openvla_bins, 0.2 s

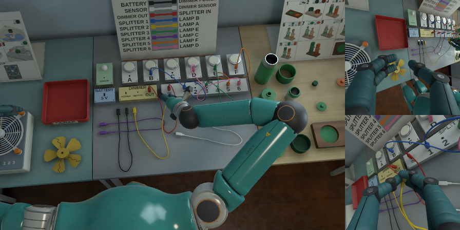R -13 -63 1247, -29 -31 91, 83 38 40, 0, tips 0 -9 144, 12 1 143, -12 12 147. L -519 -16 1075, 44 -3 90, 89 -8 -45, 22, tips 0 20 145, 12 -19 147, -12 -19 146. Base. Camera 1270, 0 -37 -93

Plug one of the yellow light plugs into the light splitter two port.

146 120 126 99 107 167 0 128 128 128 128 128 128 128 128 128 128 128 128 128 128 128 43 128 128 128 128 128 128 128 128 128 128 128 128
